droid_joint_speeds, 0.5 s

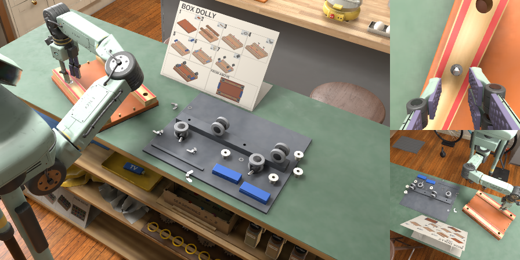R joints 6 112 -85 94 -67 93 -10, 594 361 967, 0 0 -100, 99 16 0, 31. Torso joints 617. Base. Camera -69 -778 1894, 56 45 -69, 65 -76 2

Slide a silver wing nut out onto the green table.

[0.67, -0.12, 0.27, 0.44, -0.01, 0.10, -0.78, 0.74, 0.000, 0.000, 0.000, 0.000]
